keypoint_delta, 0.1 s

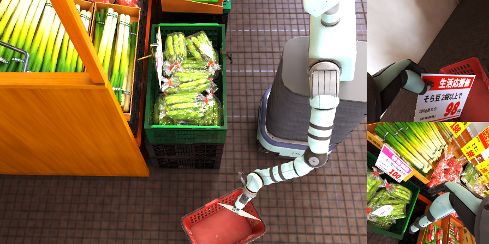R 96 1249 1133, 0 100 0, -96 0 27, 81, tips 13 -10 103, 18 89 104, 3 90 105. L 183 1780 329, -14 98 -12, 51 18 84, 0, tips 12 -37 102, 17 -45 104, 1 -43 104. Camera 2228, -4 92 40, 100 4 0

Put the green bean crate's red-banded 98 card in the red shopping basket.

R500500500 L495532496499498487500496487t500478487i500518490m503510495
